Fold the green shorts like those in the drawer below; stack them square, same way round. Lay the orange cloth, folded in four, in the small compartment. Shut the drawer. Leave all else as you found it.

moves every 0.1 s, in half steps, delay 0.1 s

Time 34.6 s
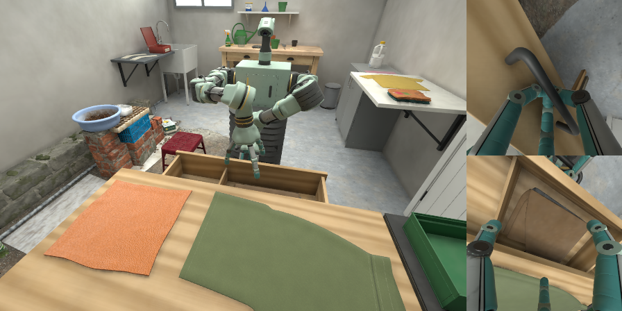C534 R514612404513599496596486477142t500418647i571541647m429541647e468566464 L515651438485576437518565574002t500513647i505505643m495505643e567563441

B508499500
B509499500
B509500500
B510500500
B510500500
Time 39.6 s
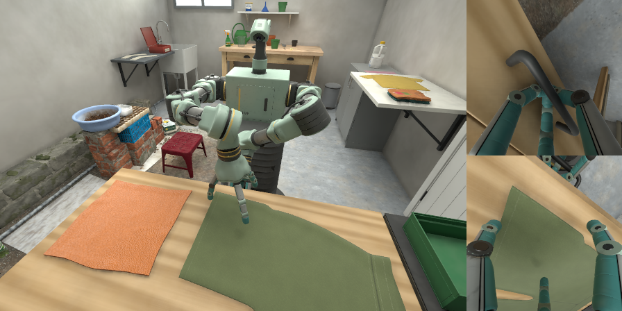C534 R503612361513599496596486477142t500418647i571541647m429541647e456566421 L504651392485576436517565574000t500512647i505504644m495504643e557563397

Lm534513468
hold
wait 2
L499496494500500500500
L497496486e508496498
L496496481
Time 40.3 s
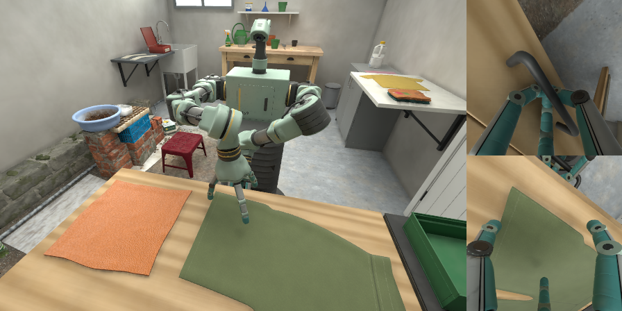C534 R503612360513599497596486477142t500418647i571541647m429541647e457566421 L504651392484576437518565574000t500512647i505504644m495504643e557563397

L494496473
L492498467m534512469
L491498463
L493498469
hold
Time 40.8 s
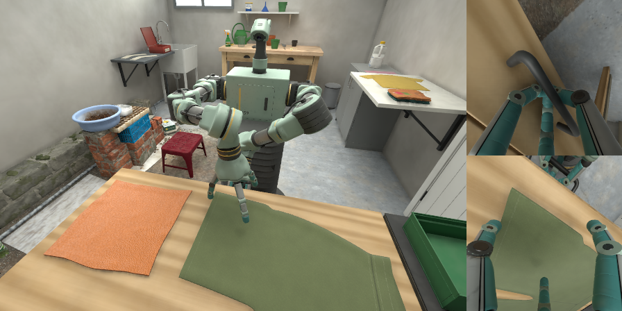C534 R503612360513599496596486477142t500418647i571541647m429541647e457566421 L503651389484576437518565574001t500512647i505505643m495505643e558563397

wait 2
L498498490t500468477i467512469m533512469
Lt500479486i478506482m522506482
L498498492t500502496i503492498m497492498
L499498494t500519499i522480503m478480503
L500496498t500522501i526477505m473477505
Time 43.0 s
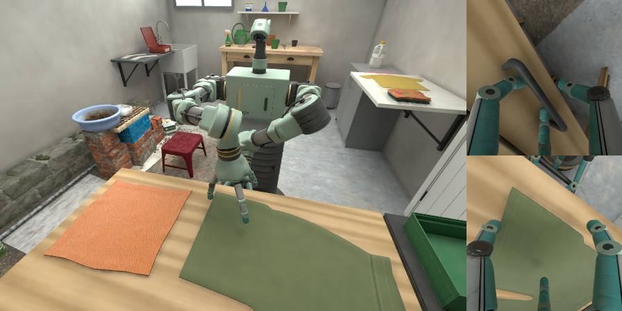C534 R503612360513599496596486477142t500418647i571541647m429541647e457566421 L504652392484576437518564574061t500534647i536479648m465479648e557562398

L506460519i497490500m500488500
L509450531i497493500m501491500
L511444540i496495499m502494499
L511444547i497508499m503506500
L510452543i497511499m504512499
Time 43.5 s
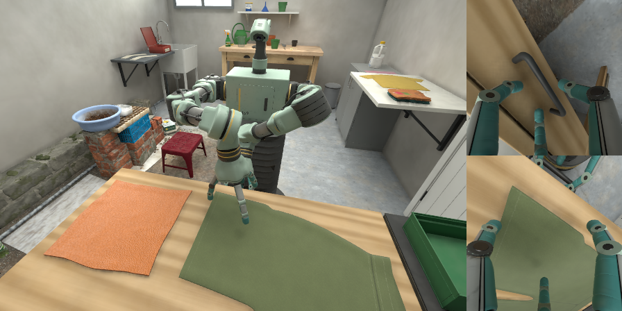C534 R503612360513599497596486477142t500418647i571541647m429541647e457566421 L505643397484576437517565574066t500534647i531470648m467469648e556554400

L508462535i499512499m503513499
L507478521
L502488510m501504499
hold
hold
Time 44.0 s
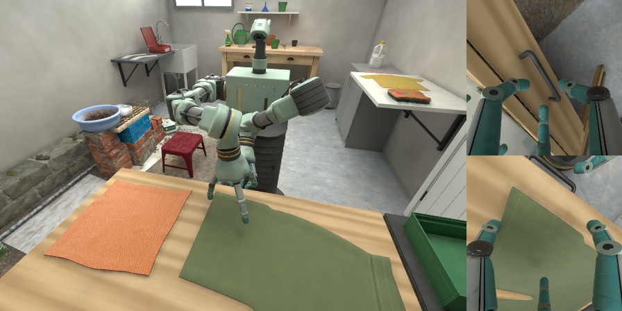C534 R503612360513599497596486477142t500418647i571541647m429541647e457566421 L506637402485576437517565574053t500534647i530482647m470482647e555550401

hold
hold
hold
L498498502
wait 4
R500490502e506496499 L500492502e505498497
R500480502e506484499 L500480502e505486497
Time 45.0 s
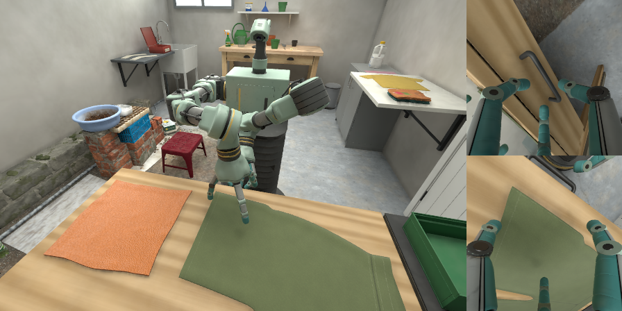C534 R503612360513599497596486477142t500418647i571541647m429541647e457566421 L506637402485576437517565574052t500534647i530483647m470483646e554550401

R501464504e506468499 L500464502e505470497
R501450504e506454499 L500450502e506456499
R501436504e508446500 L500436502e508446500
R500438502e508446498 L500438502e508446498
R501440504e508446498 L500440502e506448499
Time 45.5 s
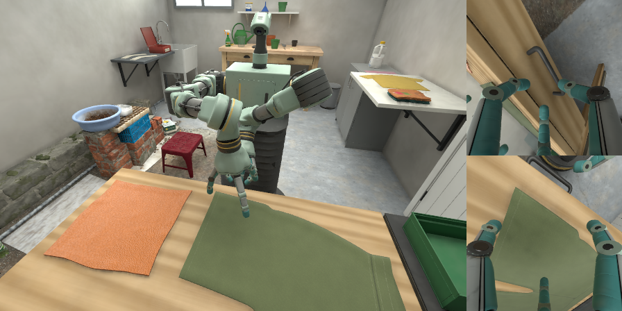C534 R503603360513599496596486477142t500418647i571541647m429541647e457556421 L506628402485576437517565574052t500534647i530483647m470483646e555540402

R501446504e506450499 L500446502e503450497
R501446504e506450499 L500446502e503452497
R500444502e506448499 L500442502e504448499
R498444502e506448499 L500442502e505450497
R498444502e506448499 L500444502e503450497
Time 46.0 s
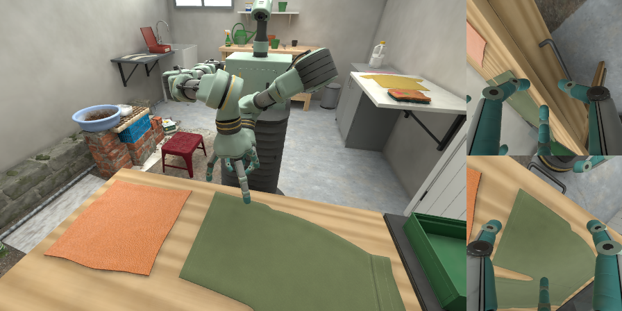C534 R503591360513599497596486477142t500418647i571541647m429541647e457544421 L506616402485576437517565574052t500534647i530483647m470483646e555528402

R501444504e506448499 L500446502e503450497
R501446504e506448499 L500446502e503450497
R501444504e506448499 L500444502e503450497
R501442504e506448499 L500442502e505448497
R501446504e506450499 L500446502e503450497
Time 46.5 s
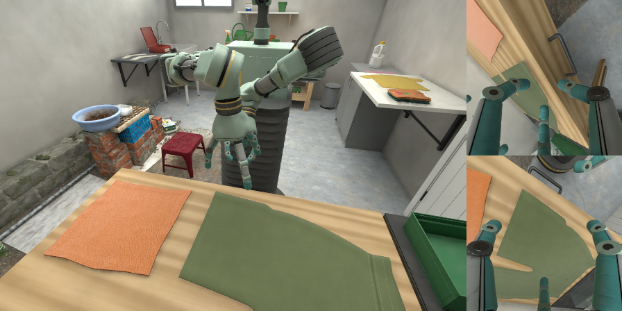C534 R503580360513599496596486477142t500418647i571541647m429541647e457532421 L506605402485576437517565574052t500534647i530483647m470483646e555516402

R501456504e506456499 L500456502e501458496
R498470502e506470499 L500470502e499474496
hold
hold
R501498504
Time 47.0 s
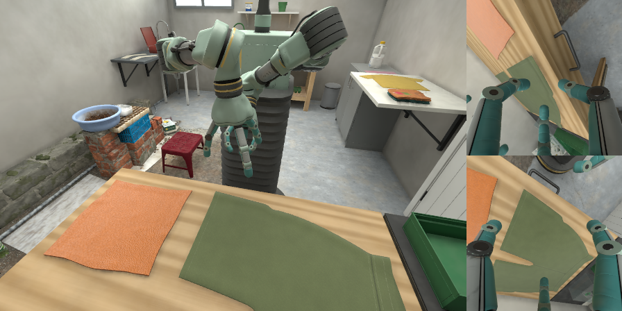C534 R503573360513599497596486477142t500418647i571541647m429541647e457526421 L506598402485576437517565574052t500534647i530483647m470483646e554510401

hold
hold
hold
B500502500
B502510500
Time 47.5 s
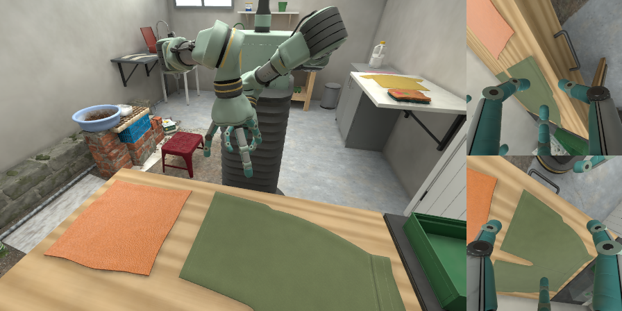C534 R503573360514599497596486477142t500418647i571541647m429541647e457526421 L506598402485576437517565574052t500534647i530483647m470483646e555510401

B506523500
B510538500
B512550500
B514559501
B515563501
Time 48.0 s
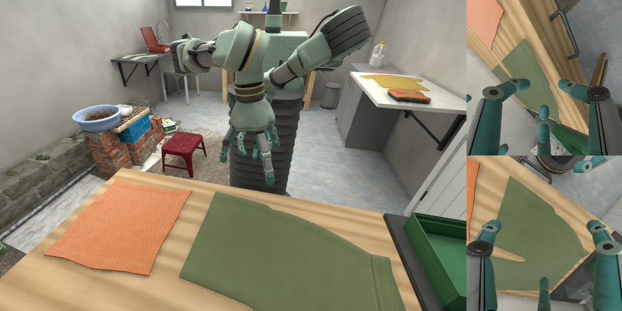C534 R521573351514599497596486477142t500418647i571541647m429541647e476526411 L524598393485576437517565574052t500534647i530483647m470483646e573510392

B516564501
B515560500
B513554500
B510544500
B508532501
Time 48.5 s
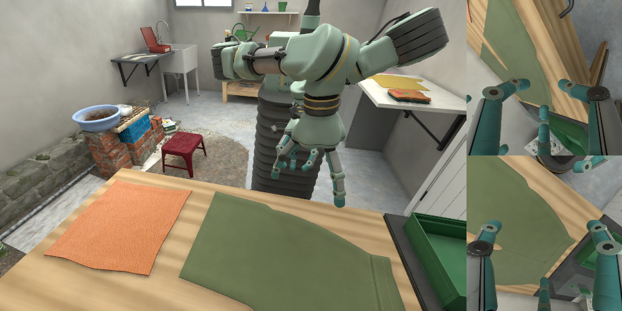C534 R548573337513599497596486477142t500418647i571541647m429541647e501526398 L551598380484576437517565574052t500534647i530483647m470483646e598510379

L495496507 B504517501
hold
hold
hold
hold
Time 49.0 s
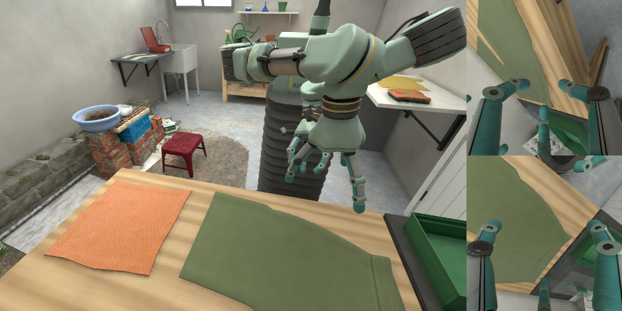C534 R550572336514599496596486477142t500418647i571541647m429541647e504526396 L553597379485576437517565574052t500534647i530483647m470483646e602510377

hold
hold
hold
hold
hold
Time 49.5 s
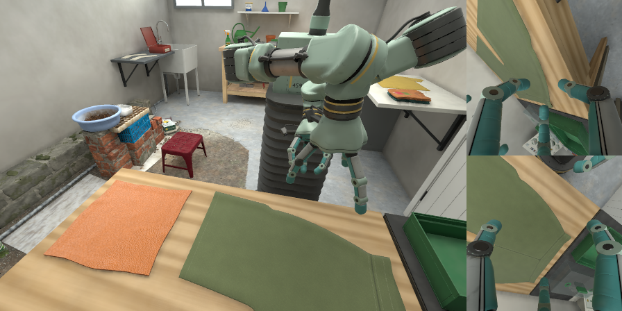C534 R552573336513599497596486477142t500418647i571541647m429541647e505526396 L555598378485576437517565574052t500534647i530483647m470483646e603510377

E500503
R501498504 L500498502 E500519
E500542
E500558
E500554
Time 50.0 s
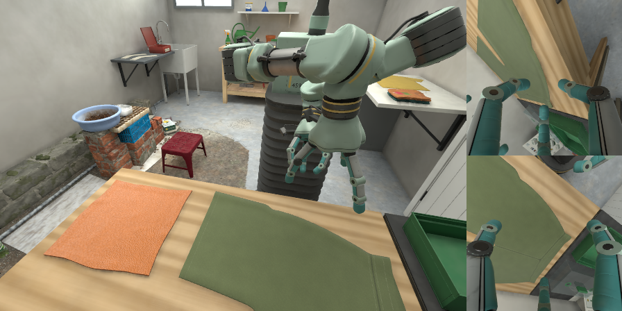C534 R551573336513599497596486477142t500418647i571541647m429541647e505526396 L554598378485576437517565574052t500534647i530483647m470483646e603510377

hold
hold
hold
hold
hold
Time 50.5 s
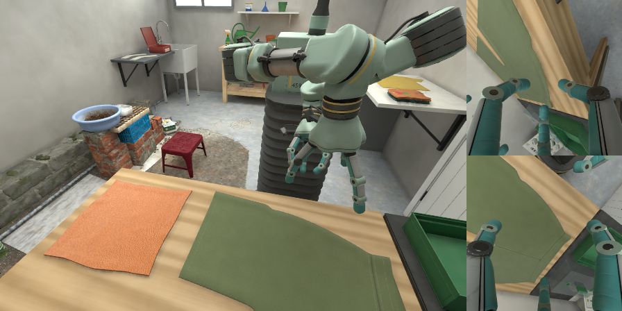C534 R551573336513599497596486477142t500418647i571541647m429541647e505526396 L554598378485576437517565574052t500534647i530483647m470483646e603510377

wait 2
R497500505500498500500t500508500i493496500m507496500 L503498497502494502500
R492502508500494500500t500512500i490494500m510494500 L508496492503490505500
R486506511500490500500t500511500i490494500m510494500 L513496483506482509500
R483510514498486502500t500509499i491495499m509495499 L517496478509476512500
R481512517498484502500t500506500i491495500m509495500 L519498473511470514500
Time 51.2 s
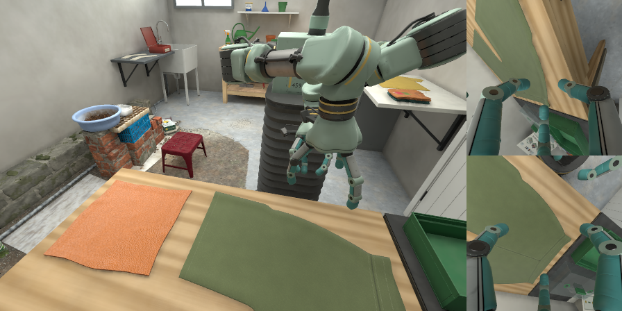C534 R549574337513599497597486482121t500431647i559534647m441534647e503527397 L556598376487577438508563577052t500534647i530483647m470483646e607511376

R477514517498482502500t500505500i491495500m509495500 L520498469511468514500
R475514518500482500500t500505500i490494500m510494500 L522498468511468514500
R475516518500480500500t500507500i490494500m510494500 L520496469512468516500
R475514518498480502500t500508500i490494500m510494500 L522496470512466516500
R477514517498480502500t500508500i490494500m510494500 L520496469512466516500
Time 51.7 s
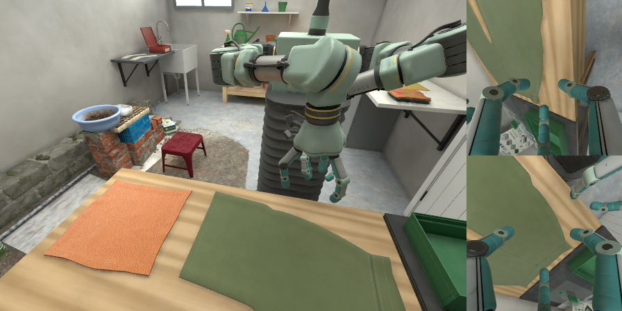C534 R544578340513599498599487496092t500441647i545526647m455526647e496529398 L561598369493582443482555581052t500534647i530483647m470483646e618515373

R477514515498482502500t500508500i490494500m510494500 L522498468511466514500
R477514517500482502500t500508500i490494500m510494500 L520498469512466516500
R475514516500482502500t500509500i490495500m510495500 L520498471512466516500
R475514518498480502500t500511500i495497500m505497500 L518498471512466516500
R477514517498480500500t500512500i496498500m504498500 L518496471512468516500
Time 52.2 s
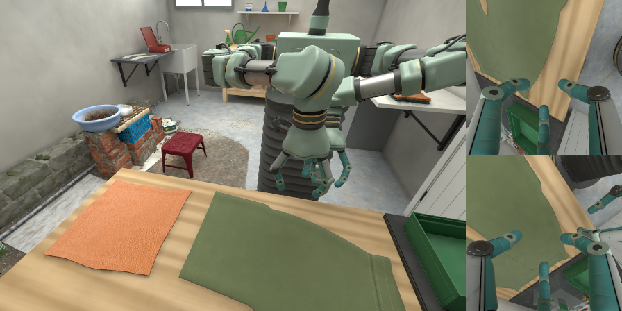C534 R539581343511599499599489510062t500455647i531518647m469518647e490531400 L565598362497586449456544578052t500534647i530483647m470483646e628520371

R477514517498480500500i499499500m501499500 L518496471512468516500
R477514517500482502500t500507498i488493496m512493496 L518496471512468516500
R475516516498482502500t500503500i499500500m501500500 L518498471511466514500
R475514518498482502500t500507499i493496498m507496498 L518498471511466514500
R475514518498480500500t500501501i505503502m495503502 L519498473511466514500
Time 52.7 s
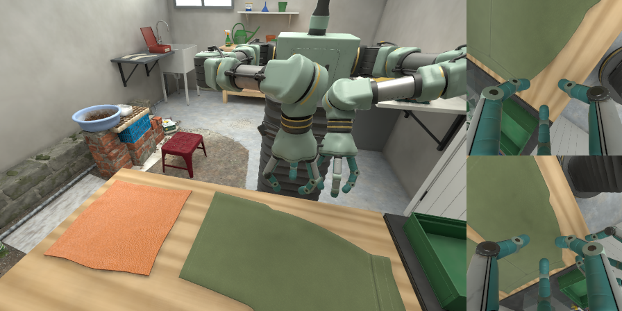C534 R534585346510599500597490524046t500466646i526515646m474515646e485532402 L569598355499590457433531567052t500534647i530483647m470483646e635524371

R475514518500480502500i504502501m496502501 L517496474512468516500
R477514515500480502500 L517496474512468516500
R477514515498482502500 L515498474512468516500
R477514517498482500500 L517498474512466516500
R475514518498482500500 L515498474512466516500
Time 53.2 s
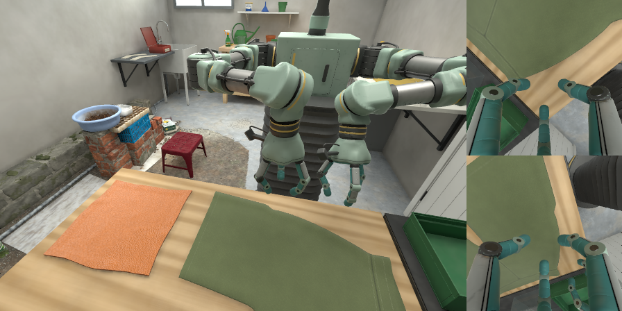C534 R529589349509600500592492537052t500466647i529517647m471517647e479534405 L572598349498594465416517551052t500534647i530483647m470483646e642528371

R475514518500482502500 L515496474512466516500
R477514515500480502500 L513498475511468514500
R477514515498480502500 L513496475511466514500
R477514517498480502500 L513498477511466514500
R475516518498482502500 L511498477509466512500
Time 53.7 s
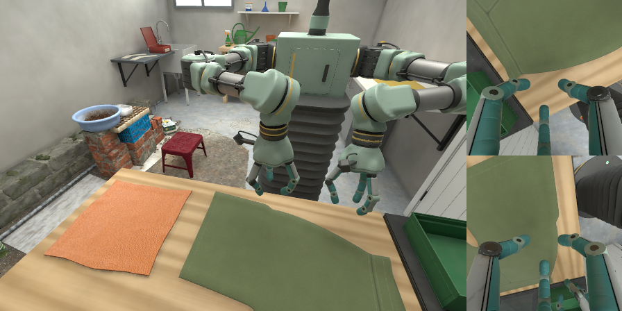C534 R524592352508600501586493550052t500466647i529517647m471517647e475535407 L575598343495596473404503529052t500534647i530483647m470483646e646532371

R475514518500482502500 L511498477508464508500
R475514516500482500500 L511500477508464506500
R475514516498480500500 L511500477507462505500
R475514516498480500500 L512502479505462505500e489520496
R477514517498482502500 L510502479505462503500
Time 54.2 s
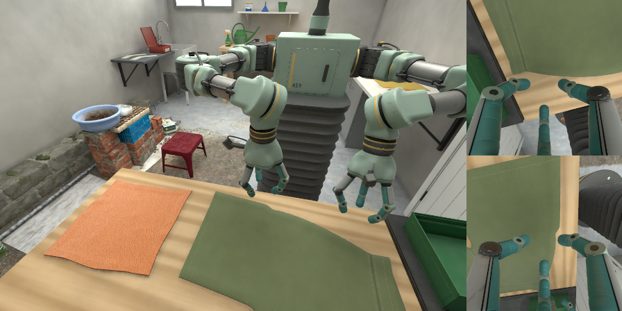C534 R518596355507600501578494562052t500466647i529517647m471517647e470536410 L577599338497597478400497502052t500534647i530483647m470483646e647535371

R477514517498482502500 L510504479505462503500
R477516517498482502500 L509506477505462503500
R477516515498480502500 L509506477505462503500
R475514516500480502500 L510508479505462503500
R477514517500482502500 L510508479505462503500
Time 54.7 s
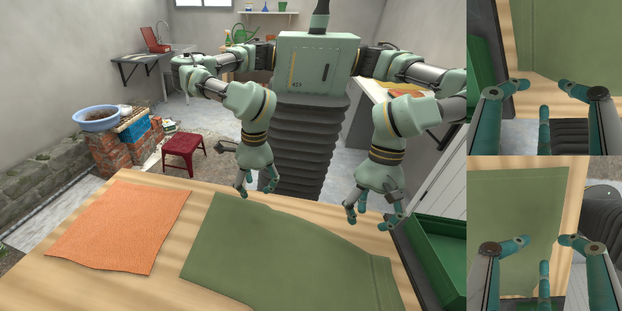C534 R513600358505600501569496573052t500466647i529517647m471517647e466537413 L579600333501598482404496473052t500534647i530483647m470483646e644537371

R475514518500482502500 L512510479505462505500
R477514517498482500500 L510508479505462505500
R477514515498480500500 L510510481505462505500
R477514515498480500500 L508510482507462503500
R477514517498480502500 L508512482507462503500
